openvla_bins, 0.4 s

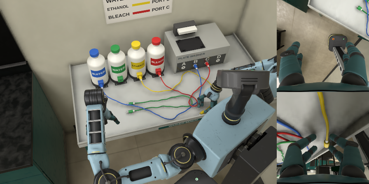R 386 92 1552, -33 79 53, 65 59 -48, 32, tips 19 -24 131, 19 24 131, -19 24 131, -19 -24 131. L -155 156 1159, 4 61 79, 79 -51 35, 112, tips 19 66 131, 19 -66 131, -19 -66 131, -19 66 131. Base. Camera 1325, -4 -61 -79

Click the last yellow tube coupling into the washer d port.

123 121 134 133 111 95 71 128 128 128 128 128 128 128 128 128 128 128 128 128 128 128 128 128 128 255 128 128 128 128 128 128 128 128 128 128 128 128 128 128 128
